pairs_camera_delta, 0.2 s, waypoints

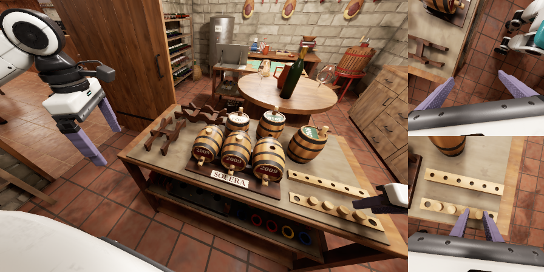R 526 229 439, 9 53 84, 96 19 -22, 38. L -280 20 401, 0 74 67, 18 66 -73, 128. Base. Head 20 42. Camera 555, 0 -74 -67

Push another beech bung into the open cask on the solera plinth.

R: position x=+12 y=+7 z=-2 rotation rx=-0.9 ry=+1.6 rz=+2.8 | L: position x=+0 y=+0 z=+0 | base forward=+0 left=+0 turn_left=+0.0
